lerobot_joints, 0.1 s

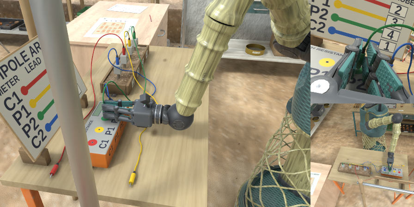R joints 130 -3 -13 122 -133 -75 2, 735 -493 98, 62 -79 0, -79 -62 -1, 12. Torso joints 519. Camera 1107 128 606, -56 -60 -56, -73 68 0
{"j1.pos": 130.4, "j2.pos": -3.3, "j3.pos": -13.3, "j4.pos": 121.9, "j5.pos": -133.5, "j6.pos": -74.5, "j7.pos": 2.2, "grip.pos": 10, "t1.pos": 518.7}

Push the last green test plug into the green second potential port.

{"j1.pos": 129.8, "j2.pos": -3.3, "j3.pos": -13.3, "j4.pos": 121.6, "j5.pos": -133.3, "j6.pos": -74.7, "j7.pos": 2.2, "grip.pos": 0, "t1.pos": 518.5}
